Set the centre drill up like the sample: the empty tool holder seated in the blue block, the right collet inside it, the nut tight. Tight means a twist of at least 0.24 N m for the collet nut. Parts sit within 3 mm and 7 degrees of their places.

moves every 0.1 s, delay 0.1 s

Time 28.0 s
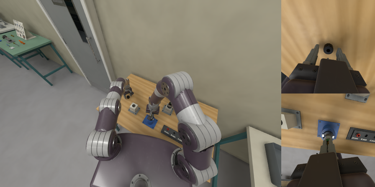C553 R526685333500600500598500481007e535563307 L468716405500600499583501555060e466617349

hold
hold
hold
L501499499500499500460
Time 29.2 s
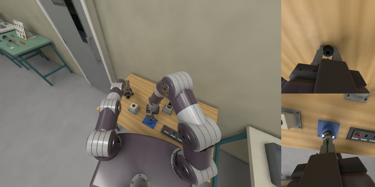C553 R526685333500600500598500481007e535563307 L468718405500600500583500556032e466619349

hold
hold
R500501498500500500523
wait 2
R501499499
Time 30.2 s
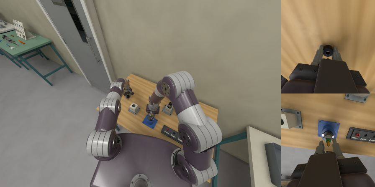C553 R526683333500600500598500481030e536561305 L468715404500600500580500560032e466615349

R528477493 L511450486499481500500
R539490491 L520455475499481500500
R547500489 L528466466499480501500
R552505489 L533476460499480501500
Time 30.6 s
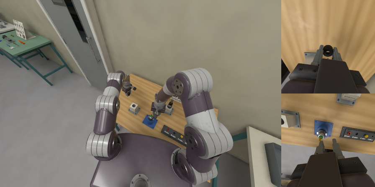C553 R539674330500600500598500481030e547553301 L474695398500600501558499581032e471589345

R555507488 L536481457499480500500
R555507487 L536483456499481500500
R554506487 L535484456499481500500
R553506487 L534484457499481500500
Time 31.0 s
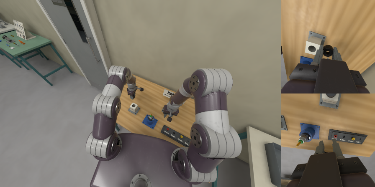C553 R559677326499600500598501481030e558554301 L487688382500600501535499593032e478578338

R549506488 L535484457499481500500
R542505490 L535484456499480500500
R533504492 L535484456499480500500
R524503494 L535484456499481499500
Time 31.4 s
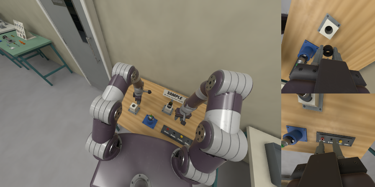C553 R578679322499600500598501481030e571555300 L501682365499600501508499600032e486567328

R516502496 L533485458499481499500
R509501497 L532486460499481500500
R505500498 L529487463499480500500
L525490468500480500500
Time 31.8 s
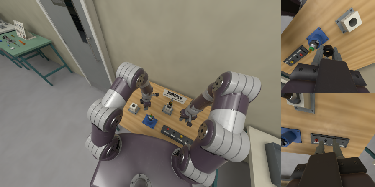C552 R586680321499600500598501481030e577556299 L516676347500600501479499598032e494560316

L519493475500482500500
L515497481499486499500
L510501487499490499500
L504504493500494500500
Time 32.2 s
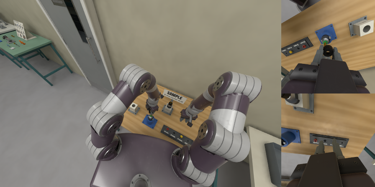C552 R587680321500600500598500481030e577557300 L525673337500600500455500589032e499557309

L501503498500497500500
hold
L499499499
hold
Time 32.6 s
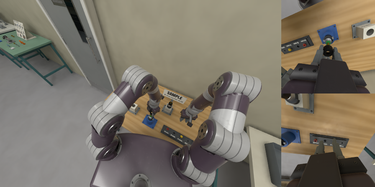C552 R587680320500600500598500481030e577557299 L526674335500600500450500586032e500558309

hold
hold
hold
L498499499
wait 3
L498508499
L497517498
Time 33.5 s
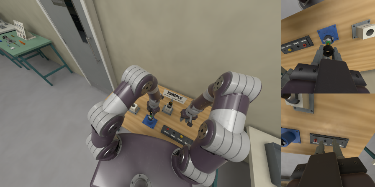C552 R587680320500600500598500481030e577557300 L526675335500600500450500586032e500558309

L498521499
L499520499
L499516499
L498511499
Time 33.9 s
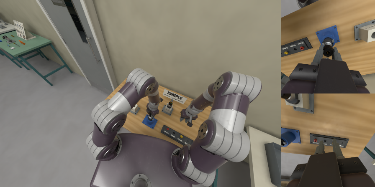C552 R587680320500600500598500481030e577557299 L526684335500600499450500586032e503564312

L498507499
L499505499
L499503499
hold
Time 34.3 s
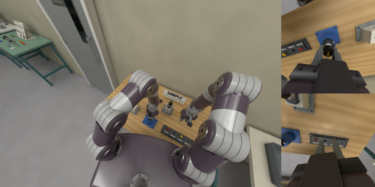C552 R587680320500600500598500481030e577557300 L526687335500600500450500586032e505567313

hold
hold
L498500499500523500500
L498500499500546500500
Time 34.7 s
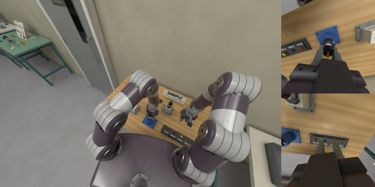C552 R587681321500600500598500481030e577557300 L526687335500600500453500588032e505567313

L498501499500556500500
L499501500500556500500
L499501500499557499500
L499501500499556499500
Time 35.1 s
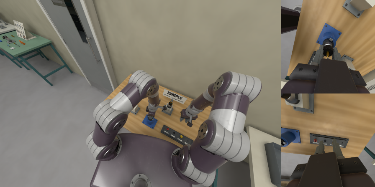C552 R587680321500600500598500481030e577557300 L526687335500600500532500595032e505567313

L499501500500556500500
L499501499500557500500
L499501499499557499500
L499501499499556499500
